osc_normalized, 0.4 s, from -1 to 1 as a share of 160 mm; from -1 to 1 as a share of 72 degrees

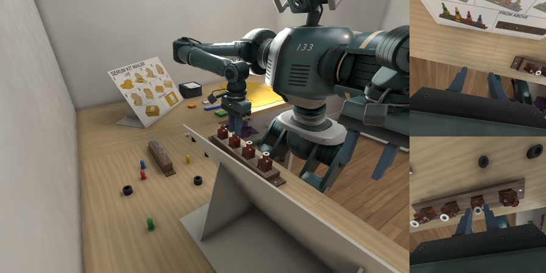R 298 -37 94, 1 0 -100, 0 -100 0, 27. L 292 362 194, 1 0 -100, 0 -100 0, 47. Base. Camera 708 501 454, -41 -77 -49, -87 49 -4

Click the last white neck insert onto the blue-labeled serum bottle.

[0.027, -0.061, 0.127, -0.001, 0.002, -0.025, 0.35, 0.000, 0.000, 0.000, 0.000, 0.000, 0.000, 0.14, 0.000, 0.000, 0.000]
